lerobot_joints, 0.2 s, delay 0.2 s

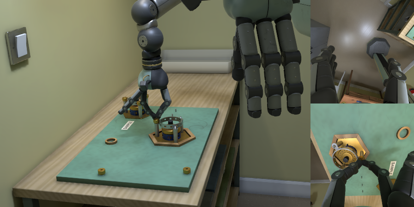R joints 76 56 -95 106 -76 -12 158, 463 -300 95, 0 -1 -100, 95 -32 0, 0, tips 0 -8 145, 23 104 127, 0 5 147, -23 104 128. L joints 0 130 4 126 -66 34 -135, 379 412 382, 0 0 -100, 0 -100 0, 126, tips 0 76 145, 23 -74 147, 0 -74 147, -23 -74 147. Torso joints 858. Base. Camera 543 924 540, -6 -95 -32, -99 9 -6
{"right_j1.pos": 76.2, "right_j2.pos": 55.6, "right_j3.pos": -95.2, "right_j4.pos": 106.1, "right_j5.pos": -76.5, "right_j6.pos": -12.0, "right_j7.pos": 157.9, "right_grip.pos": 0, "right_thumb_x.pos": 0.0, "right_thumb_y.pos": -8.4, "right_thumb_z.pos": 144.6, "right_index_x.pos": 23.0, "right_index_y.pos": 104.4, "right_index_z.pos": 127.5, "right_middle_x.pos": 0.0, "right_middle_y.pos": 5.2, "right_middle_z.pos": 146.6, "right_ring_x.pos": -23.0, "right_ring_y.pos": 104.4, "right_ring_z.pos": 127.5, "left_j1.pos": -0.2, "left_j2.pos": 130.4, "left_j3.pos": 3.9, "left_j4.pos": 126.1, "left_j5.pos": -65.6, "left_j6.pos": 33.6, "left_j7.pos": -134.9, "left_grip.pos": 100, "left_thumb_x.pos": 0.0, "left_thumb_y.pos": 75.7, "left_thumb_z.pos": 144.9, "left_index_x.pos": 23.0, "left_index_y.pos": -74.1, "left_index_z.pos": 146.5, "left_middle_x.pos": 0.0, "left_middle_y.pos": -74.1, "left_middle_z.pos": 146.5, "left_ring_x.pos": -23.0, "left_ring_y.pos": -74.1, "left_ring_z.pos": 146.5, "t1.pos": 858.0, "forward.pos": 0.0, "left.pos": 0.0, "turn_left.pos": 0.0}

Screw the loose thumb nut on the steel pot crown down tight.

{"right_j1.pos": 81.3, "right_j2.pos": 55.2, "right_j3.pos": -101.6, "right_j4.pos": 107.2, "right_j5.pos": -73.8, "right_j6.pos": -10.4, "right_j7.pos": 122.8, "right_grip.pos": 0, "right_thumb_x.pos": 0.0, "right_thumb_y.pos": -6.1, "right_thumb_z.pos": 144.0, "right_index_x.pos": 23.0, "right_index_y.pos": 106.1, "right_index_z.pos": 125.7, "right_middle_x.pos": 0.0, "right_middle_y.pos": -0.9, "right_middle_z.pos": 144.3, "right_ring_x.pos": -23.0, "right_ring_y.pos": 105.0, "right_ring_z.pos": 126.9, "left_j1.pos": 0.1, "left_j2.pos": 130.4, "left_j3.pos": 3.8, "left_j4.pos": 126.3, "left_j5.pos": -65.7, "left_j6.pos": 33.6, "left_j7.pos": -134.9, "left_grip.pos": 100, "left_thumb_x.pos": 0.0, "left_thumb_y.pos": 75.7, "left_thumb_z.pos": 144.9, "left_index_x.pos": 23.0, "left_index_y.pos": -74.1, "left_index_z.pos": 146.5, "left_middle_x.pos": 0.0, "left_middle_y.pos": -74.1, "left_middle_z.pos": 146.5, "left_ring_x.pos": -23.0, "left_ring_y.pos": -74.1, "left_ring_z.pos": 146.5, "t1.pos": 858.3, "forward.pos": 0.1, "left.pos": 0.1, "turn_left.pos": 0.0}
